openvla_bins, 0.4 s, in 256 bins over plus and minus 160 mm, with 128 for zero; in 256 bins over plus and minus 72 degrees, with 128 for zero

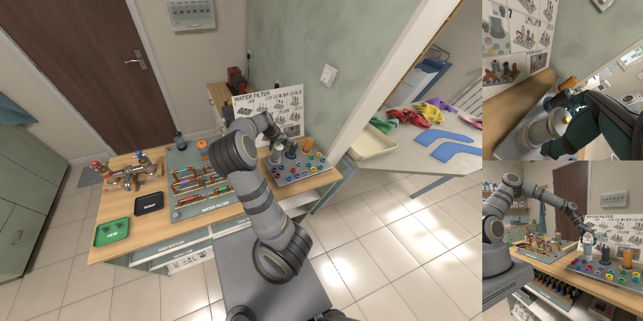R 179 -65 788, -1 63 77, 95 -24 21, 61, tips 13 2 104, 18 76 106, 4 76 105. Base. Head -19 51. Camera 1543, 0 -63 -78

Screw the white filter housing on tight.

128 130 128 128 85 75 195 128 128 128 128 128 128 128 128 128 128 128 128 128 128
